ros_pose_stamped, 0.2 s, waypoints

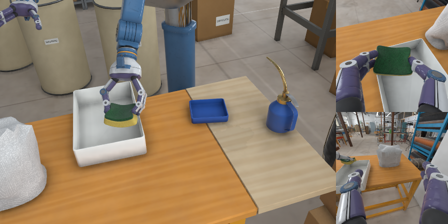R 630 -234 1125, 84 51 -18, 53 -84 9, 126, tips 0 -75 146, 12 74 147, -12 74 147. L 712 234 985, 72 29 -64, 37 -93 -1, 67, tips 0 44 146, 12 -38 147, -12 -42 147. Camera 1258 711 1537, -67 -40 -63, -48 88 -5
right_pose: {position: {x: 0.6296, y: -0.2341, z: 1.1246}, orientation: {x: -0.730, y: -0.240, z: -0.624, w: 0.144}}
right_gripper: {position: 0.1261}
right_thumb: {thumb_x: 0.0000, thumb_y: -0.0749, thumb_z: 0.1456}
right_index: {index_x: 0.0115, index_y: 0.0737, index_z: 0.1467}
right_middle: {middle_x: -0.0115, middle_y: 0.0737, middle_z: 0.1467}
left_pose: {position: {x: 0.7118, y: 0.2342, z: 0.9853}, orientation: {x: -0.889, y: -0.168, z: -0.418, w: 0.083}}
left_gripper: {position: 0.0672}
left_thumb: {thumb_x: 0.0000, thumb_y: 0.0443, thumb_z: 0.1456}
left_index: {index_x: 0.0115, index_y: -0.0379, index_z: 0.1470}
left_middle: {middle_x: -0.0115, middle_y: -0.0421, middle_z: 0.1470}

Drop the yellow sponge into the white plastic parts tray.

right_pose: {position: {x: 0.6293, y: -0.2333, z: 1.1244}, orientation: {x: -0.729, y: -0.240, z: -0.624, w: 0.144}}
right_index: {index_x: 0.0115, index_y: 0.0736, index_z: 0.1468}
right_middle: {middle_x: -0.0115, middle_y: 0.0736, middle_z: 0.1468}
left_pose: {position: {x: 0.7325, y: 0.1996, z: 0.9751}, orientation: {x: -0.889, y: -0.146, z: -0.428, w: 0.072}}
left_gripper: {position: 0.0520}
left_thumb: {thumb_x: 0.0000, thumb_y: 0.0400, thumb_z: 0.1455}
left_index: {index_x: 0.0115, index_y: -0.0358, index_z: 0.1469}
left_middle: {middle_x: -0.0115, middle_y: -0.0371, middle_z: 0.1468}
